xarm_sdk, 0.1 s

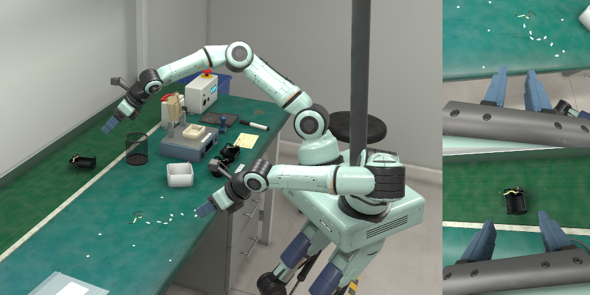R 536 -500 933, 56 -33 -76, -54 -84 -3, 67. L 422 69 909, 36 -61 -71, -86 -51 0, 30. Camera 985 1323 1774, -39 -81 -44, -91 41 4
right.set_servo_cartesian([536.0, -500.5, 933.0, -177.7, -40.4, -34.0])
right.set_gripper_position(609)
left.set_servo_cartesian([421.6, 69.2, 908.6, 180.0, -44.8, -59.5])
left.set_gripper_position(271)

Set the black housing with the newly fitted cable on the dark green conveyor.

finish()
